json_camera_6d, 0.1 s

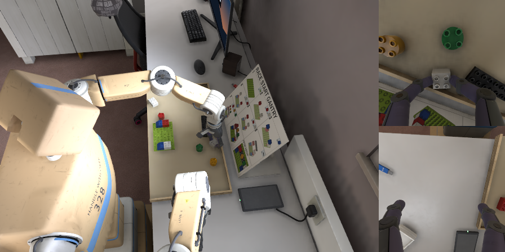R 25 333 947, 0 60 80, -12 -79 60, 126, tips 0 -74 146, 0 74 147. L 113 73 1292, 6 57 82, -57 -65 49, 25, tips 0 20 145, 0 -21 146. Base. Camera 1110, -1 -60 -80
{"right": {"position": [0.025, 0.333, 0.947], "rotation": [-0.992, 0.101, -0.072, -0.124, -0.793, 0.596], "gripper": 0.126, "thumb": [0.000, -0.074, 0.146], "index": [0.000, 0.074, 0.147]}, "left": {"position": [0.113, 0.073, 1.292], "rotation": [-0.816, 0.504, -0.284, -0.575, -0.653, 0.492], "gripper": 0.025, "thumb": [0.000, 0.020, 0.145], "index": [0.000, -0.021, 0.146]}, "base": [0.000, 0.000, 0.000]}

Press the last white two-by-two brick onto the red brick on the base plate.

{"right": {"position": [0.024, 0.333, 0.947], "rotation": [-0.992, 0.101, -0.071, -0.124, -0.793, 0.596], "gripper": 0.126, "thumb": [0.000, -0.074, 0.146], "index": [0.000, 0.074, 0.147]}, "left": {"position": [0.111, 0.064, 1.282], "rotation": [-0.826, 0.491, -0.276, -0.560, -0.661, 0.499], "gripper": 0.010, "thumb": [0.000, -0.006, 0.132], "index": [0.000, 0.018, 0.125]}, "base": [0.000, 0.000, 0.000]}
